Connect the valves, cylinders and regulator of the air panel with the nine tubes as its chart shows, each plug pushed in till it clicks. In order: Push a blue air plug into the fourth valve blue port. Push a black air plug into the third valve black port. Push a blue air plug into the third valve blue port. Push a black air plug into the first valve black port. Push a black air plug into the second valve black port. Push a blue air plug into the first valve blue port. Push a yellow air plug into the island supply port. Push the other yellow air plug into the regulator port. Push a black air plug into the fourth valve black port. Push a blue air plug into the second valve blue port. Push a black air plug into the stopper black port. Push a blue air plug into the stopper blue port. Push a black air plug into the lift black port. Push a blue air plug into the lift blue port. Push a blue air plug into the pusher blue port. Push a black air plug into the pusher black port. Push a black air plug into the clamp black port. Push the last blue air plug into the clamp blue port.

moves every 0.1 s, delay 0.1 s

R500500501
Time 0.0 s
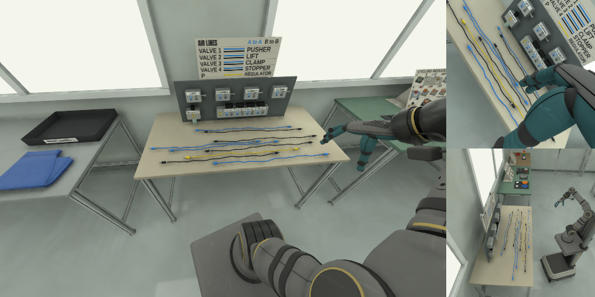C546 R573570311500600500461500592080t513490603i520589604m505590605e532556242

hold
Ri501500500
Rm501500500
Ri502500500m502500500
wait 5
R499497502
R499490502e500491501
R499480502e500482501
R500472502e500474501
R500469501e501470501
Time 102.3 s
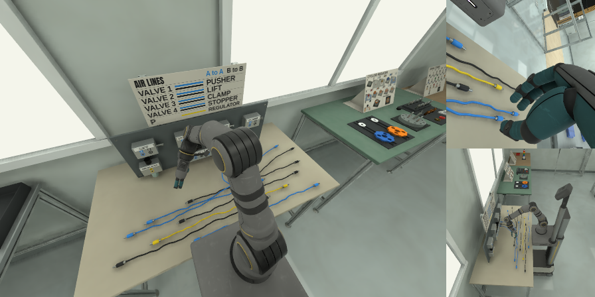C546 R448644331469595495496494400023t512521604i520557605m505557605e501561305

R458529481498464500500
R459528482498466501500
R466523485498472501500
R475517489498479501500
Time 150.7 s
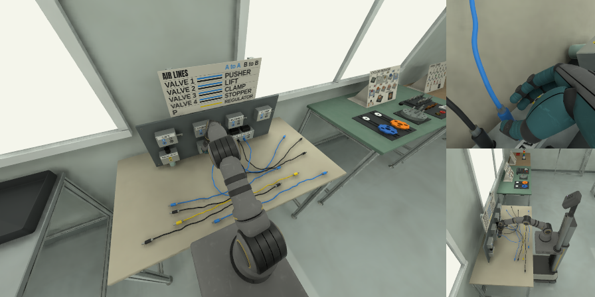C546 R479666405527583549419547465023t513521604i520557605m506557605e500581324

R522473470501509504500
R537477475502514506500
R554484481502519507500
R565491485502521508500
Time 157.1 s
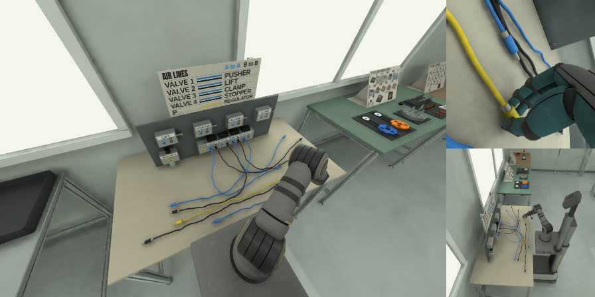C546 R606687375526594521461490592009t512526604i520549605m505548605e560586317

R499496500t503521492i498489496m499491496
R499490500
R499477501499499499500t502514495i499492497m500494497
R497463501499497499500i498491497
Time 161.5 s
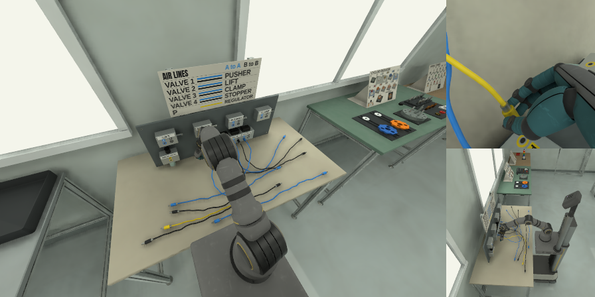C546 R470669395527583549418547466009t512527604i520548606m505548605e496578319

R499505511501505500500
R498504512
R498502511500503500500
R497501510
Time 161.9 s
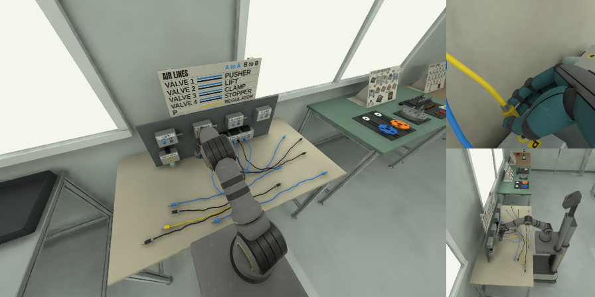C546 R470670399530583548417547470009t512527604i520548606m505548605e495581321

R497500509500501500500
R498500507
R498499506
hold
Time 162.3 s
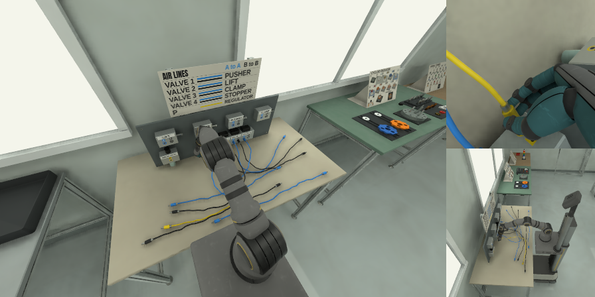C546 R469670401530583548417547471009t512527604i520548606m505549605e494583322

hold
hold
Rt503517494i498490496m499493497
Rt503519493i498489496m499492497
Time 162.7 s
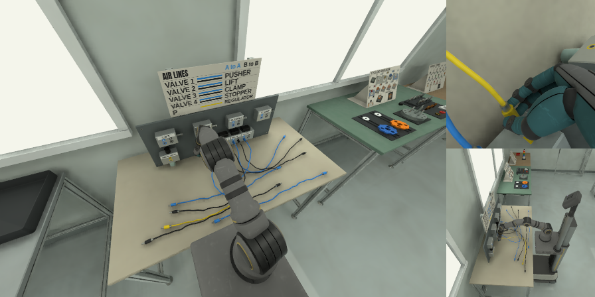C546 R468670402530583548417547471009t512527604i520548606m505549605e494584322

Rt504521492m499491496
Rt504524490i497487495m500490495
R500500504500499500500t505529487i496484493m499487494
R499500507500498500500t505529486i496483492m499487493
R498500510
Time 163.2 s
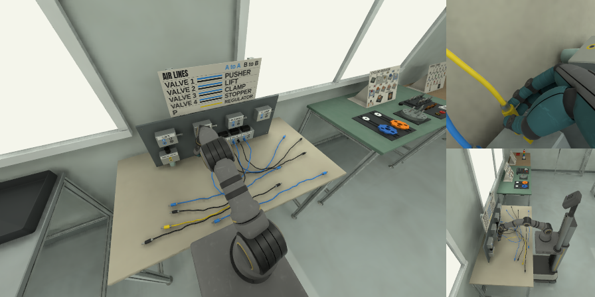C546 R468670402529583548417547470008t513528604i515549605m504548605e494584323

R498499513501497500500m500487493
R498499514501497500500
R498499515501497500500t501528486
R499500514
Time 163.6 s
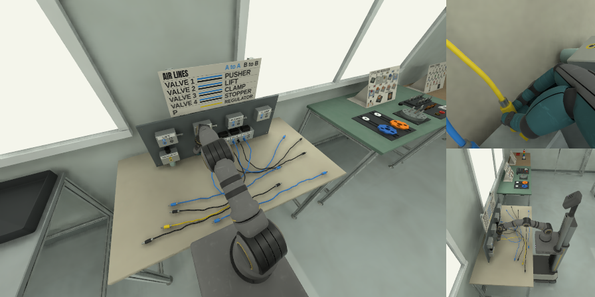C546 R467670405528583548418547467006t518529604i514549605m503548605e494587325

R500500511t499527487i503483493m501487493
R501501505501502500500
R502502501501504500500
R503502499
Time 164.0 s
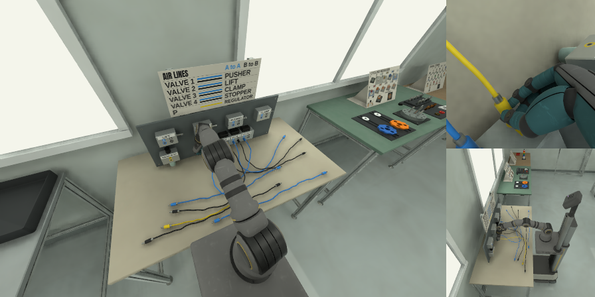C546 R467670405528583549418547468004t519530603i521548605m505546604e494588325

hold
R503504499500501500500t500519492i495483493m500496499
Rt501513495i495485494m500502502
Rt499509497i495491497m500504503
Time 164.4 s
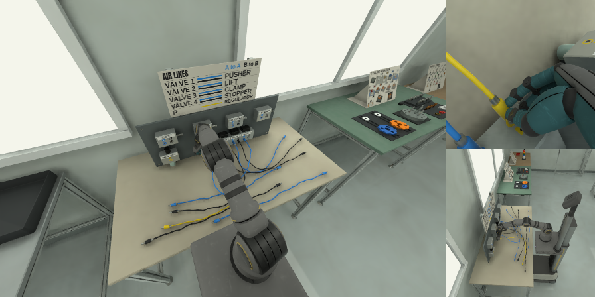C546 R467669405529582549417547470000t515534603i524546605m505536600e494586324

Rt499505498i495495498m500506503
Rt499502500i498496499m501506504
Rt499499500i499499499m501508503
Rt499493501i500505500m501511503
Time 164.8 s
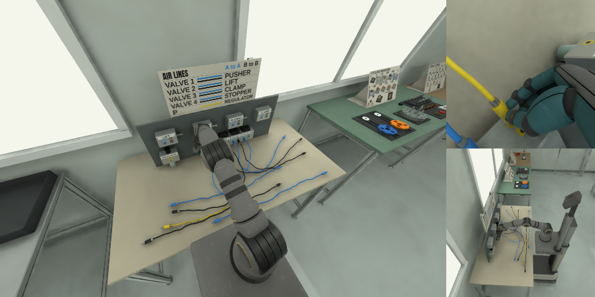C546 R467669405529582549417547470000t514534603i521546605m505541602e494586324

Rt499489501i500509500m500515503
Rt499489502i500509500m500515504
Rt500491501
Rt500496500m500503500
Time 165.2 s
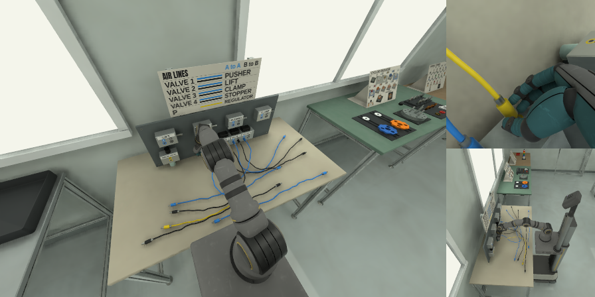C546 R467670405530582548417547470021t513522604i520556605m505557606e494587324

Rt500499500
Rt500501500m500499500
R502500499499499500500
R503500497499498500500
R504499496498497499500
R504499495498497499500
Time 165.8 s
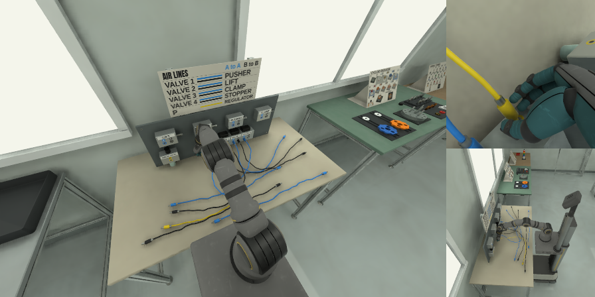C546 R468670404529583548418547468021t513522604i520556605m505556606e495586324

R503499496499497499500
hold
R501499499500499500500
R501499500
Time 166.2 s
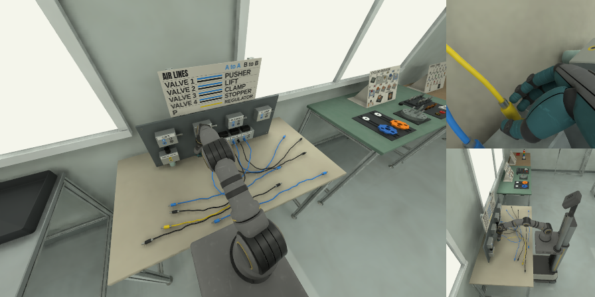C546 R469670403528583548419548466021t513522604i520556605m505556606e495586324

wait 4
R501500500
R502500500
hold
hold
hold
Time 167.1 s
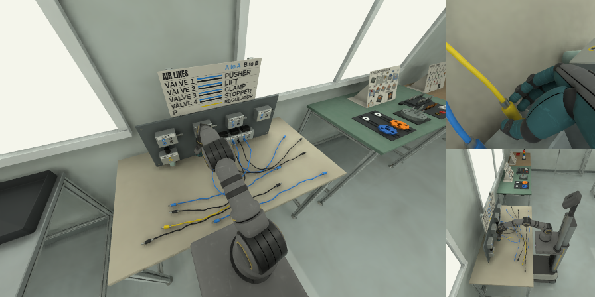C546 R469670403528583548419547466021t513522604i520556605m505556606e495585324

R500500500
R499499500
hold
hold
hold
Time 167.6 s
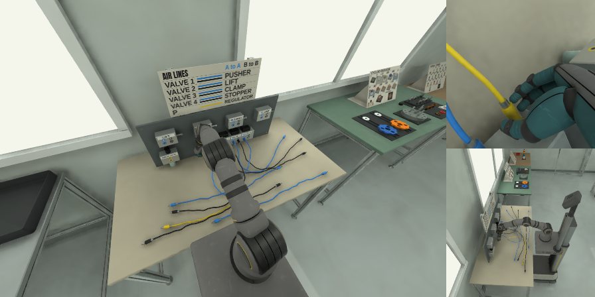C546 R469670403528583548419547466021t513522604i520556605m505556606e495586324

R500500500t500502500i500498500m500497500
Rt500505500i500496500m500494500
Ri500496500
Rt500504500i500495500m500494500
Rt500504500i500495500m500499499
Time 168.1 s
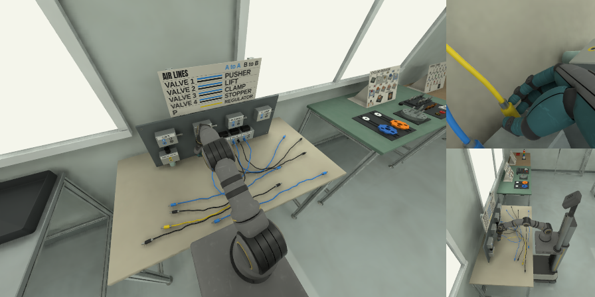C546 R468670403528583548419547466012t513527604i520552605m505551606e495586324

Rt500499500i500495500m500500499
Rt501511496i499495498m500493497
Rt503523490i497490495m499487494
Rt504532484i496486493m499484492
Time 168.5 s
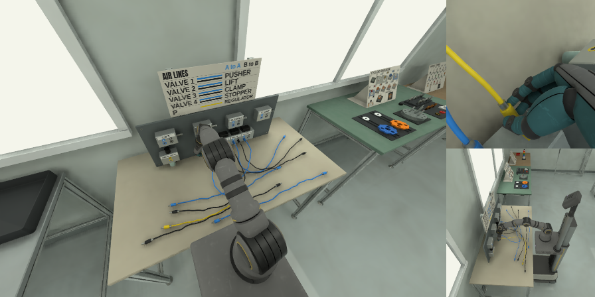C546 R468670403528583548419547466008t513529604i520550605m505549605e495586324

R501499503500499500500t504530485
R501499506500498500500i498485494
R500500509500497500500t505527486m500484492
R499500511
